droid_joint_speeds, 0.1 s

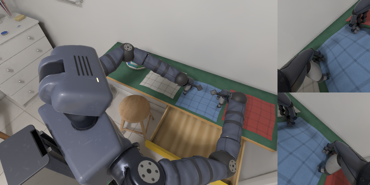R joints 60 29 -51 61 61 -59 -3, 712 -200 846, -2 6 -100, 91 42 1, 48, tips 15 17 124, 21 78 125, 4 81 125, -13 77 122, -27 78 109. L joints 90 7 -112 73 56 -62 93, 651 -16 845, 2 -6 -100, -99 -17 -1, 48, tips 15 -17 124, 21 -79 126, 4 -82 125, -13 -78 122, -28 -79 110. Torso joints 651. Base. Camera 39 -277 1643, 38 47 -80, 74 -67 -5

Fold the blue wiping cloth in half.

[0.00, -0.01, 0.00, -0.01, -0.01, 0.01, 0.00, 0.55, 0.000, 0.000, 0.000, 0.000, 0.000, 0.000, 0.000, 0.000, 0.000, 0.000, 0.000, 0.000, 0.000, 0.000, 0.000, 0.01, 0.00, 0.01, 0.00, 0.00, -0.01, 0.00, 0.74, 0.003, -0.024, -0.006, 0.000, 0.016, -0.001, 0.000, 0.016, -0.001, 0.000, 0.012, 0.000, 0.000, 0.020, 0.000, 0.000, 0.000, 0.000, 0.00]
